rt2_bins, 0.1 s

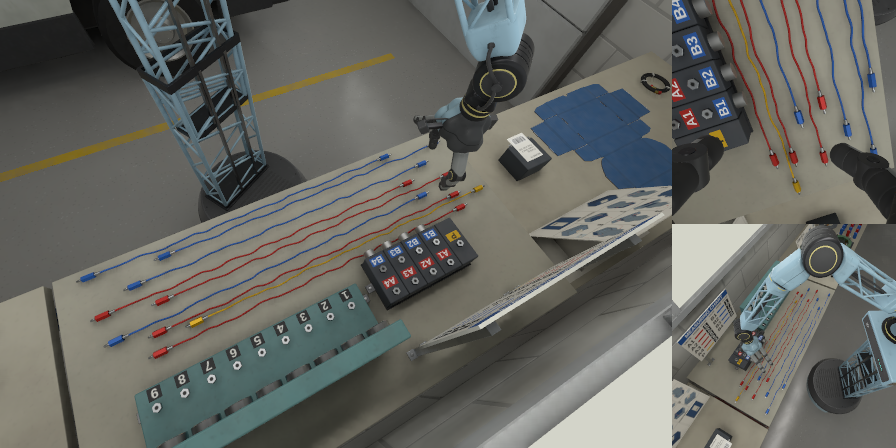R 773 -18 284, -6 5 -100, -64 76 8, 91, tips 0 -64 176, 30 119 162, 0 50 178, -30 125 157. Base. Camera 796 -588 907, -19 40 -89, 84 54 6

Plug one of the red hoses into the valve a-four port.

0 142 140 127 131 127 138 132 128 130 128 128 128 128 128 126 124 128 128 128 128 128 128
